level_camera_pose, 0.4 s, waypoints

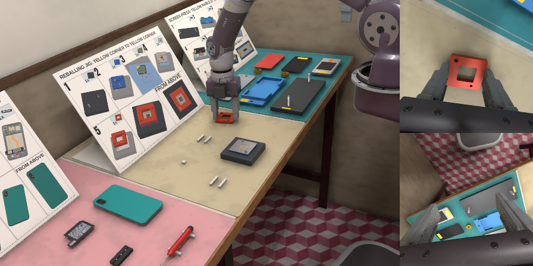R 413 298 1087, 0 100 0, -74 0 -68, 94. L 20 553 1027, 0 100 -1, 95 0 -31, 55. Base. Camera 570, -6 51 86, 99 11 0
R603574522500600500426500432094 L505638507500600499595500469055 B500500500

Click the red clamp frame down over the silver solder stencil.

L506628503500600500573499432045
